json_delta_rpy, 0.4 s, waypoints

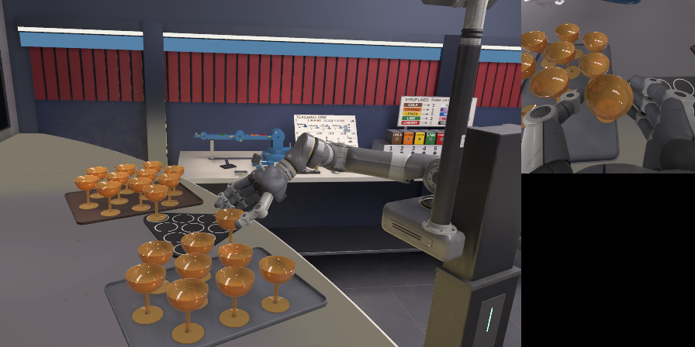R 181 677 143, 1 82 -58, 100 -1 0, 78, tips 0 -51 176, 30 45 178, 0 51 178, -30 45 178. Base. Camera -777 1115 575, 84 -45 -29, -46 -88 3

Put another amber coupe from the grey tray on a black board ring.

{"arm": {"position": {"x": 91.9, "y": 14.9, "z": 14.7}, "rotation": {"roll": 0.2, "pitch": -0.3, "yaw": -13.9}, "grip": 0.41, "thumb": {"thumb_x": 0.0, "thumb_y": 6.0, "thumb_z": -1.0}, "index": {"index_x": 0.0, "index_y": -0.8, "index_z": 0.2}, "middle": {"middle_x": 0.0, "middle_y": -6.7, "middle_z": -0.2}, "ring": {"ring_x": 0.0, "ring_y": -1.4, "ring_z": 0.1}}, "base": {"forward": -0.6, "left": 0.0, "turn_left": 0.0}}
